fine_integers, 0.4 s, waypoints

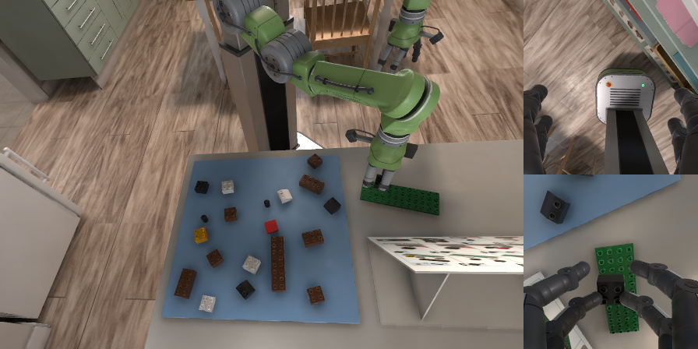R 543 -212 950, -1 0 -100, -40 92 0, 40, tips 18 -28 146, 18 28 147, -18 17 145, -18 -18 145. L 370 118 987, 0 0 -100, 0 -100 0, 126, tips 18 74 147, 18 -74 147, -18 -74 147, -18 74 147. Base. Camera 682 -622 1565, -48 30 -83, 68 72 -13
54272,-21195,95032,6345,-30690,-5,4030,1842,-2846,14639,1842,2785,14683,-1842,1713,14494,-1842,-1771,14517,37050,11814,98714,-31410,-4,21,12610,1843,7401,14657,1842,-7408,14653,-1842,-7409,14653,-1842,7408,14653,0,0,0

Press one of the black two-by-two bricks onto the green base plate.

55837,-19232,92542,7934,-30378,-104,4095,1842,-2835,14639,1842,2816,14689,-1842,604,14082,-1842,-503,14052,37042,11832,98712,-31416,-5,38,12610,1842,7401,14657,1842,-7408,14653,-1842,-7408,14653,-1842,7408,14653,-16,3,1
